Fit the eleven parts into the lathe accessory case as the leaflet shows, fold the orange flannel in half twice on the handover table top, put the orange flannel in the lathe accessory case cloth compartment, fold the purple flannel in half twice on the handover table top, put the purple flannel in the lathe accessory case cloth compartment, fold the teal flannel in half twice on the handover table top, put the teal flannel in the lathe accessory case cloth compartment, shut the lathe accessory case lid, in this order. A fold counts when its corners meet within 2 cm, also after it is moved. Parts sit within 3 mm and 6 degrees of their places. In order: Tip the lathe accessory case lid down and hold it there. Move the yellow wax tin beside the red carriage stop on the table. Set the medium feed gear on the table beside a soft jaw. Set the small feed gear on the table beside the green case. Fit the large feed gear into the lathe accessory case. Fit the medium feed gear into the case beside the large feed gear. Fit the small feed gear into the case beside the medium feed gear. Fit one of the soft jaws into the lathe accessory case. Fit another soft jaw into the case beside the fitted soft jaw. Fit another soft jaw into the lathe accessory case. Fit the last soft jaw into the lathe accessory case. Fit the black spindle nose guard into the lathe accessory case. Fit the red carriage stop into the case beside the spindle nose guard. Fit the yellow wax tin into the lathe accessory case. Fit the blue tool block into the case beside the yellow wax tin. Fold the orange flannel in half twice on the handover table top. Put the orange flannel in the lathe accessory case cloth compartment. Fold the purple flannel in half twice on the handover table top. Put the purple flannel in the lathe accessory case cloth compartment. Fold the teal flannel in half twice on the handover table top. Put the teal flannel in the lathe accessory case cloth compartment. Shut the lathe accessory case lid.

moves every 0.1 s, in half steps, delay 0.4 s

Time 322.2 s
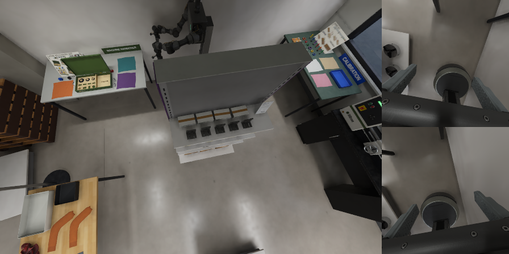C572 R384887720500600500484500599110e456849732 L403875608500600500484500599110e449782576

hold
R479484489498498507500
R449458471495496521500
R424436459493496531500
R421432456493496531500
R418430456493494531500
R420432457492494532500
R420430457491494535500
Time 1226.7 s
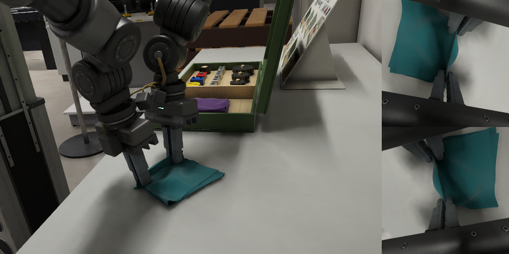C524 R469588385516599505576490436005e449483330 L483587401498599484424509565007e514483455

L501494498503498503500
L503490499504498502500
L502486501504500502504
L502482501504500502500
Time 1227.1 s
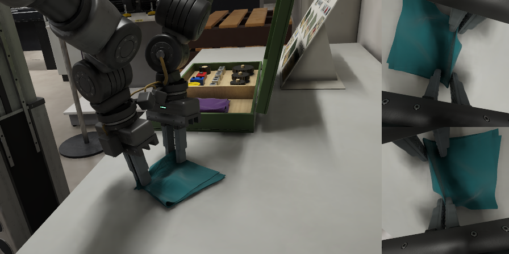C524 R469588384516599504576491435004e449483330 L483587401497599485424507565026e514483455

R499506497 L502482501504500502500
L504482500504502500500
L507484499506502501508e504480485
L515488496506504501500
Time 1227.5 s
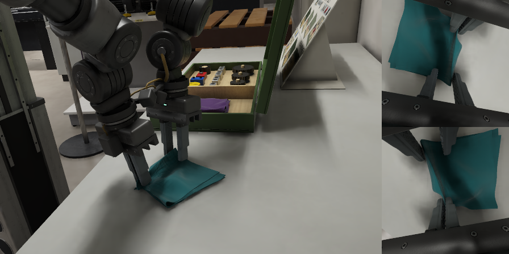C524 R469588384516599504576490435004e449483330 L483584401496599487424505564030e514481454

L523492492505506498506
L529496488506508496500
L530498487506510496506
L532498487506510496500
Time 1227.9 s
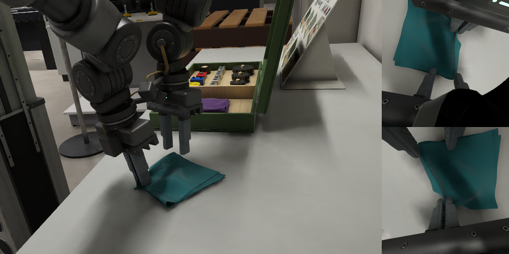C524 R469588384516599504576490435004e449483330 L484581401495599491424502565038e515478452

L531498489505508498500
L520498493503506499500
hold
hold
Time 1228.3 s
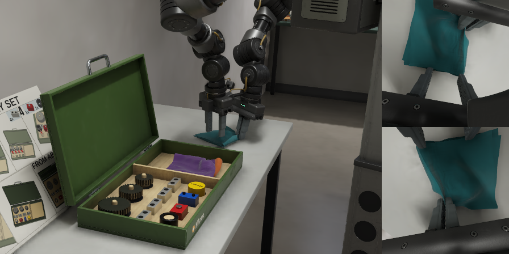C519 R551661686484599498432490573004e577556738 L529653674504600505563501423050e497549628

hold
L499504502499502502510
L499508502499504502520
L501510502499506502500
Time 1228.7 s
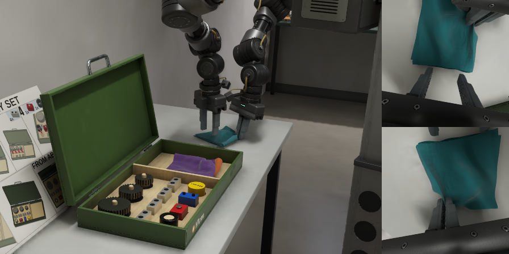C519 R551661686484599498432490573004e577556738 L525653675503600502560500420050e498547631

L499510502499506502515
L499508502499506504500
L499508502497506503510
L499508502498506501500
